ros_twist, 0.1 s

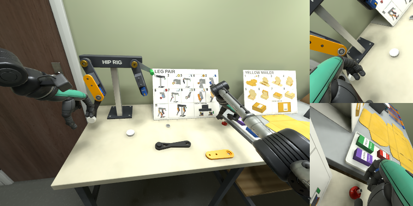R 654 -511 27, 0 0 -100, -19 -98 0, 25, tips 16 19 107, 16 75 107, 6 44 74, -10 40 66, -21 39 59. L 562 177 156, -1 0 -100, -93 37 0, 52, tips 15 -13 124, 24 -80 125, 6 -80 125, -10 -40 66, -21 -39 60. Base. Camera 212 -15 406, 86 -16 -48, -16 -99 4

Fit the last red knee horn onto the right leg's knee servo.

right_twist: {linear: {x: 0.000, y: 0.004, z: -0.068}, angular: {x: 0.00, y: 0.00, z: 0.00}}
right_gripper: {position: 0.025}
right_thumb: {thumb_x: 0.000, thumb_y: 0.000, thumb_z: 0.000}
right_index: {index_x: 0.000, index_y: 0.000, index_z: 0.000}
right_middle: {middle_x: 0.000, middle_y: 0.000, middle_z: 0.000}
right_ring: {ring_x: 0.000, ring_y: 0.000, ring_z: 0.000}
right_little: {little_x: 0.000, little_y: 0.000, little_z: 0.000}
left_twist: {linear: {x: 0.000, y: 0.000, z: 0.000}, angular: {x: 0.00, y: 0.00, z: 0.00}}
left_gripper: {position: 0.052}
left_thumb: {thumb_x: 0.000, thumb_y: 0.000, thumb_z: 0.000}
left_index: {index_x: 0.000, index_y: 0.000, index_z: 0.000}
left_middle: {middle_x: 0.000, middle_y: 0.000, middle_z: 0.000}
left_ring: {ring_x: 0.000, ring_y: 0.000, ring_z: 0.000}
left_little: {little_x: 0.000, little_y: 0.000, little_z: 0.000}
cmd_vel: {linear: {x: 0.000, y: 0.000}, angular: {z: 0.00}}
